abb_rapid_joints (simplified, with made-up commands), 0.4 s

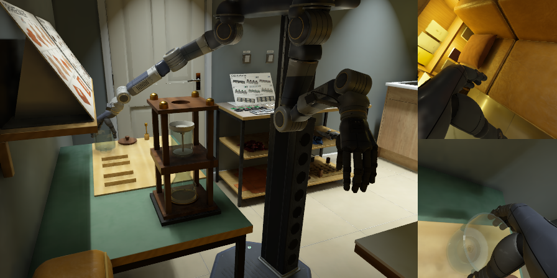R joints 57 65 -112 28 74 -23 33, 544 -611 94, 0 0 -100, 75 -66 0, 96, tips 15 -10 122, 21 106 123, 4 100 125, -12 99 121, -28 100 105. L joints 83 -6 -7 123 17 -84 -27, 223 480 237, 0 0 -100, -70 -72 0, 96, tips 15 12 123, 21 -106 124, 4 -106 125, -13 -107 122, -28 -104 102. Torso joints 765. Base. Camera 853 857 547, -51 -80 -32, -85 53 0
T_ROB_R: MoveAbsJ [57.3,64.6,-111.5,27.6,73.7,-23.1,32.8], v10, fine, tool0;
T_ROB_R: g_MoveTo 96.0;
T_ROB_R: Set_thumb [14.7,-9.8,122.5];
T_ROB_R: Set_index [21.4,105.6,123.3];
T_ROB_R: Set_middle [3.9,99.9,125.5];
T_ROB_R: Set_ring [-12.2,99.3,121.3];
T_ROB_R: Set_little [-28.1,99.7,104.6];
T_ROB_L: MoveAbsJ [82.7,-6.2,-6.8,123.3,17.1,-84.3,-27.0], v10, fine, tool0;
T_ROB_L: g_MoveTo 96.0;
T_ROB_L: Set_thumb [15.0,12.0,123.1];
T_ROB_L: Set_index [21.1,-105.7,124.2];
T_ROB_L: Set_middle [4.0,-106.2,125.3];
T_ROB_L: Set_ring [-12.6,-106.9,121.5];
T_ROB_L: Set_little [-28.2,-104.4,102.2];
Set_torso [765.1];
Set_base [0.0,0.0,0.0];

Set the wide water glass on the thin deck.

T_ROB_R: MoveAbsJ [62.3,71.2,-117.0,40.0,70.4,-25.7,41.3], v150, fine, tool0;
T_ROB_R: g_MoveTo 82.6;
T_ROB_R: Set_thumb [14.8,6.6,125.5];
T_ROB_R: Set_index [21.1,95.8,126.1];
T_ROB_R: Set_middle [4.2,90.4,125.9];
T_ROB_R: Set_ring [-12.2,98.9,121.3];
T_ROB_R: Set_little [-28.1,99.6,104.6];
T_ROB_L: MoveAbsJ [82.8,-6.1,-6.6,123.3,17.3,-84.4,-27.2], v10, fine, tool0;
Set_base [0.1,0.1,0.0];
